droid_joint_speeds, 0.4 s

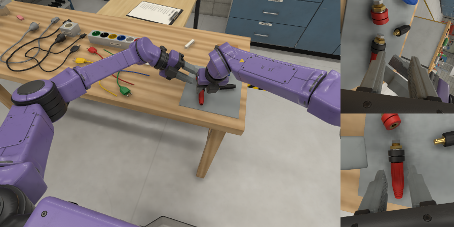R joints 100 8 68 68 79 65 25, 627 33 48, 31 19 -93, 33 -94 -8, 33. L joints 74 37 99 68 118 58 4, 654 83 80, 20 -84 -50, 12 -49 87, 36. Torso joints 673. Camera 120 20 576, 56 16 -81, 28 -96 0

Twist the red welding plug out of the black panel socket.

[-0.10, -0.06, -0.07, -0.01, -0.15, -0.12, 0.33, 0.65, 0.00, 0.00, 0.00, 0.00, 0.00, 0.00, 0.00, 0.61, 0.000]
